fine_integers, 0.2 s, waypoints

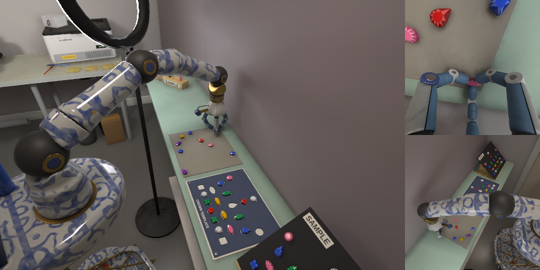R 677 20 844, -1 0 -100, 67 75 -1, 15, tips 0 -16 132, 14 7 133, -14 8 133. Base. Camera 43 -568 1467, 55 58 -60, 73 -68 1
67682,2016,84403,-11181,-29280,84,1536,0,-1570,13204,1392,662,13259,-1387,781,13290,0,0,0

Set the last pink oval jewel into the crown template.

67689,2020,84534,-11180,-29280,84,80,0,-1263,13014,946,560,12994,-940,552,13007,8,0,0
